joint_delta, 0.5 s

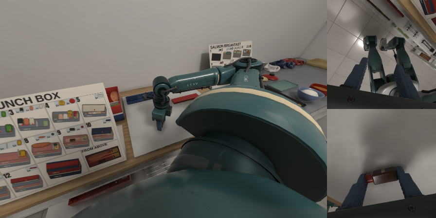R joints 68 89 -79 133 -98 82 25, 300 -345 24, 0 0 -100, 34 -94 0, 54. L joints 122 77 -92 132 -54 94 -126, 282 234 221, -4 -28 -96, -11 -95 28, 50. Torso joints 355. Base. Head -53 42. Camera 80 -67 440, 45 -59 -67, -80 -60 0

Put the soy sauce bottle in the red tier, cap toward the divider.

R514504517504522522498493 B500500500
